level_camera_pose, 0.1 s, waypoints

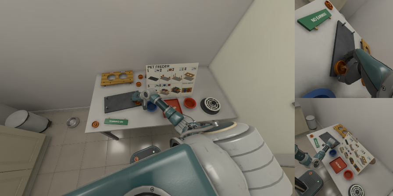R -86 765 410, 2 98 19, -99 -1 15, 46, tips 15 15 124, 24 76 125, 6 75 126, -10 43 56, -22 42 51. Base. Camera 800, 0 86 50, 100 0 0
R478691353502598519401499515046t500500500i500500500m500500500r500500500l500500500 B500500500

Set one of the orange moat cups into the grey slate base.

R479692353502598519401499516032t501500500i499500500m500499500
